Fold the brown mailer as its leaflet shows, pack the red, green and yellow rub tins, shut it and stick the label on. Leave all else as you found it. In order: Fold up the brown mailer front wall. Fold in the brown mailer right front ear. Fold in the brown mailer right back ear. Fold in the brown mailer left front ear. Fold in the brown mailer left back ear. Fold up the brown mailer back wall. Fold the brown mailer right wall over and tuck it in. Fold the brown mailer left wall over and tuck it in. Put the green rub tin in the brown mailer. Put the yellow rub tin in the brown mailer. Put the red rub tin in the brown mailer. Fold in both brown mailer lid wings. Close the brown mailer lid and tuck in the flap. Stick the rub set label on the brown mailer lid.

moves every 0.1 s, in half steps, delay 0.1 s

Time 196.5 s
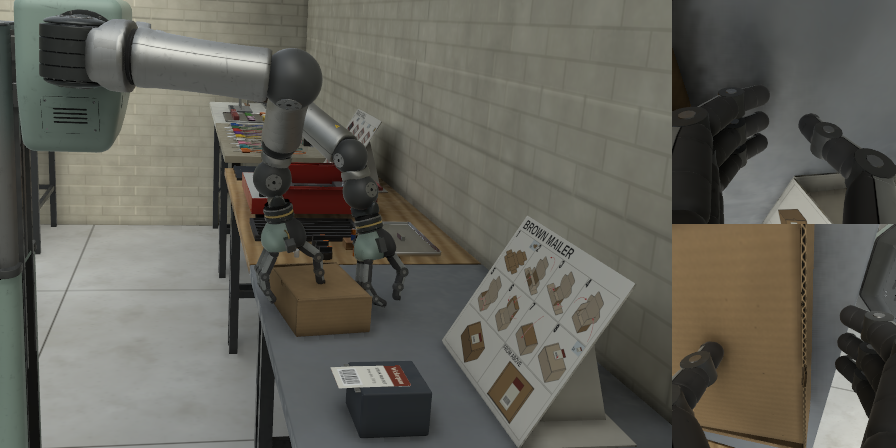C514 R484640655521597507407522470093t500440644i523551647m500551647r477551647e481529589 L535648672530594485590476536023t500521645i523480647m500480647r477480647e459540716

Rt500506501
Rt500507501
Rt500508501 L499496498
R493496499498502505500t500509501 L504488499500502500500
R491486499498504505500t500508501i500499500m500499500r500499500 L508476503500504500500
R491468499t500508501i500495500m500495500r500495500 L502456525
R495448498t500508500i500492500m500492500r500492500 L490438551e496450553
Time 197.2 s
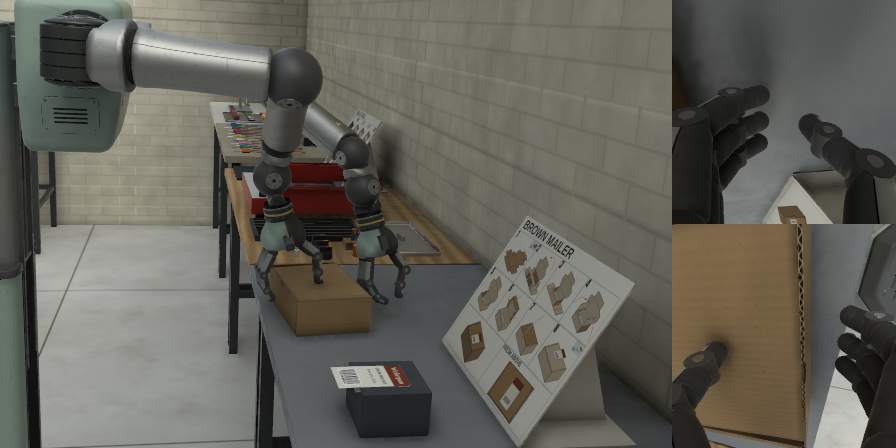C514 R483639655520598507407521471088t500446645i523551647m500551647r477551647e481529589 L536646672530594485591477534023t500521645i523480647m500480647r477480647e459539716

R494430491t500510500i500489500m500489500r500490500 L483430565e488444567
R494424474501504502500t500509500i500489500m500489500r500489500 L478432563e483448565
R504434436503526512500t500507500i500488500m500488500r500488500e500476472 L470436553e480452562
R515450399505550524500t500506500i500488500m500488500r500488500e487472382 L461438548e477454565
R522458383512560530500t500507500i500488500m500488500r500488500e475482353 L448440542e467454567
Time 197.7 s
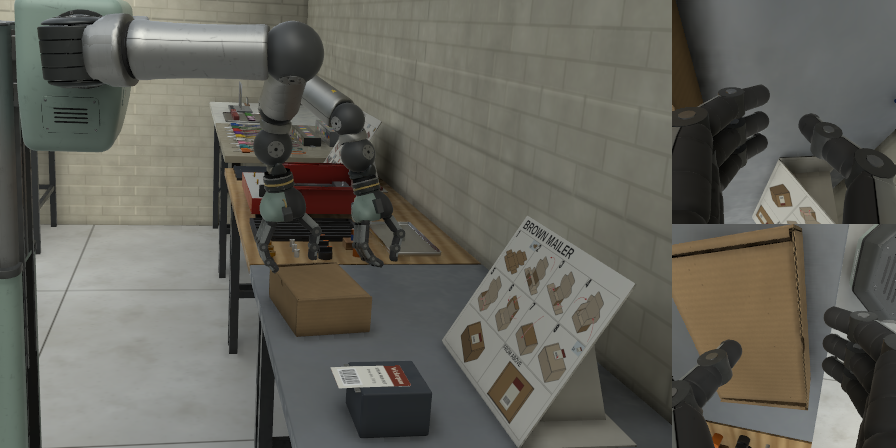C514 R483623648517598504404518479064t500457645i523538647m500538647r477538647e481518581 L532629687530594485591476534023t500521645i523480647m500480647r477480647e455524735

R520464384512560530500t500509500i500489500m500489500r500489500e464492362 L436446528501500504500t500501500i500499500m500499500
R517470387510560530500t500511500i500495500m500495500r500494500e456496373 L444464499511502511500t500505500i500496500m500496500r500496500
R517474392510560530500t500512500i500496500m500495500r500495500 L456488470520502522500t500508500i500492500m500492500r500493500
R518480394507560529500t500503499r500498499 L466498453524502527500r500493500
R516486394507560529500t500511497i500492498m500492498r500492498 L471500454524502527500
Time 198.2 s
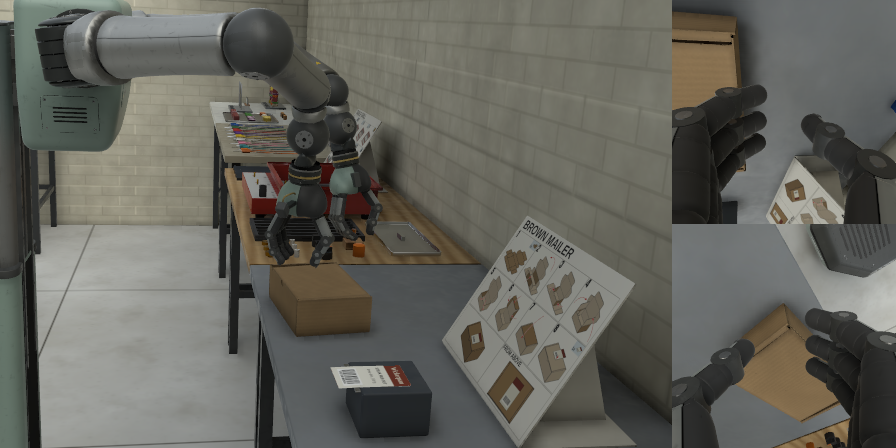C514 R487613618494599513408490537039t500468645i523525647m500525647r477525647e469515543 L518618691523597492593481532030t500525646i523476647m500477647r477477647e452513741

R514490400508562531500t500502500i500499500m500499500r500499500 L482498471516502517500
R511494403511560528500t500504500 L490498491507500506500
R508496406523558521500t500506499i500498500m500498500r500498500
R505502405537556511500t500516495i500492498m500492498r500492498
R503510395545558505500t500501501i500501500m500501500r500501500
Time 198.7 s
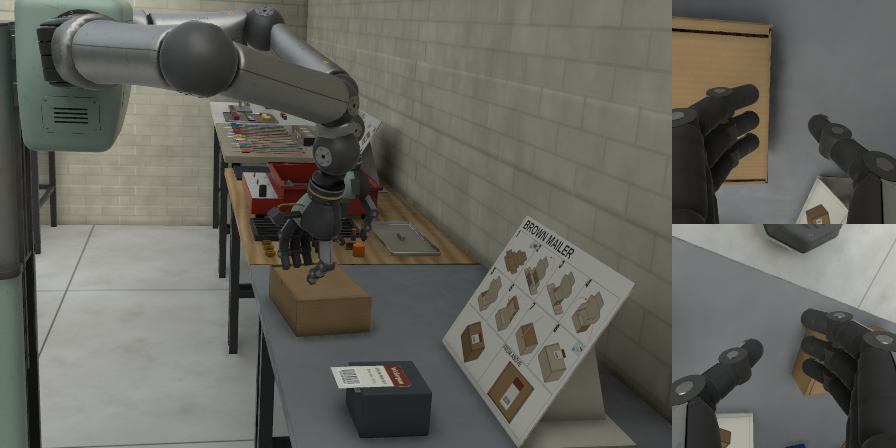C514 R491611590481592534448461576029t500475644i523522647m500522647r477522646e450520519 L514618685510599503595490529039t500529646i523472647m500472647r477472647e457512727

R502514393547558505500
R503520395547556505500t500493503m500506501
R504524403546556503500
R501524416543552504500
R499524429538546504500
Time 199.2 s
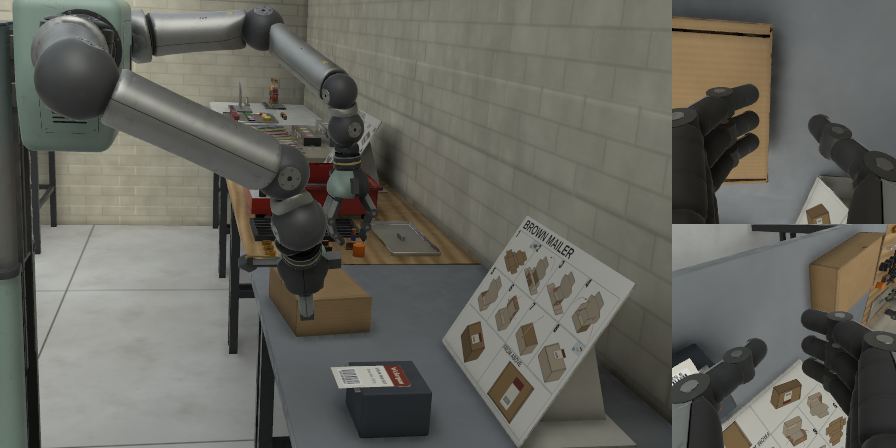C514 R492615563508567574492426567028t500477645i523522646m500522646r477522646e418527502 L514618685510599503595489529039t500529646i523472647m500472647r477472647e457512727

R498524442533542502500
R495520457527534502500
R496518469524528501500
R500518474522528500500
R499516477522528500500
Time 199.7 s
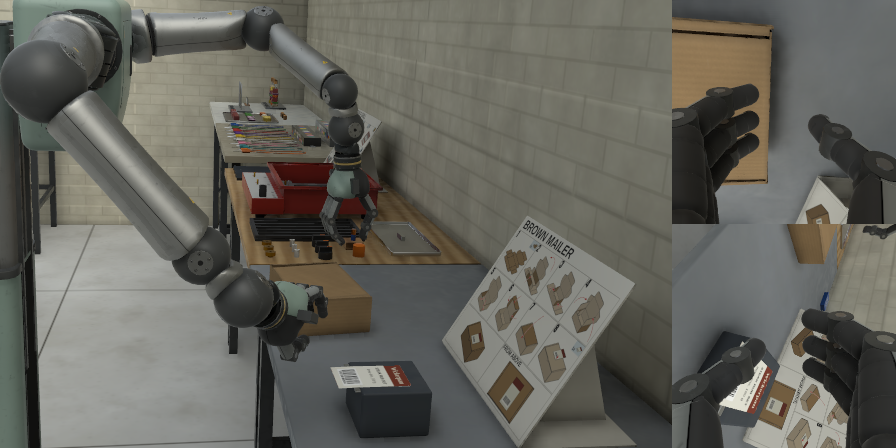C514 R493622547537543583516410540029t500476645i523523646m500523646r477522646e412529501 L514618685510599503595489529039t500529646i523472647m500472647r477472647e457512727

R499516481522528500500
R497518486524528501500
R496518491526528500500
R499522492524528501500
R513544499519522499500
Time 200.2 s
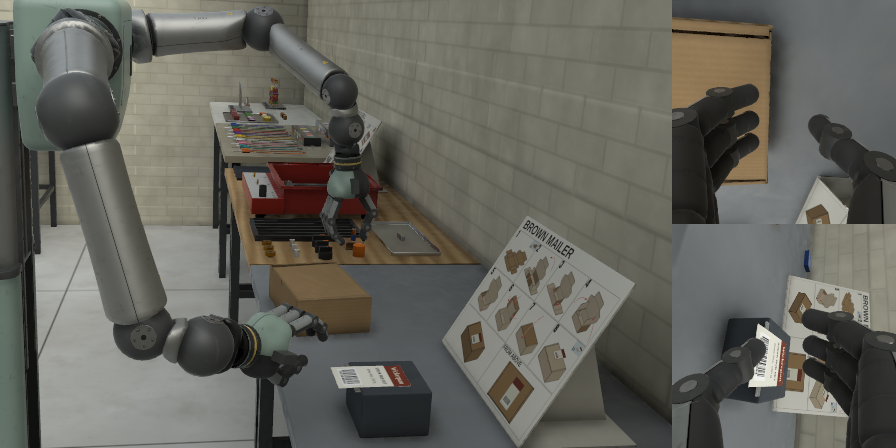C514 R493627541555528579524405517030t500476645i523523646m500523646r477522646e421539505 L514618685510599503595489529039t500529646i523472647m500472647r477472647e457512727

R524566506513514499500e518616545
R516550509506508500500e501582530
R503518503502504499500
hold
hold
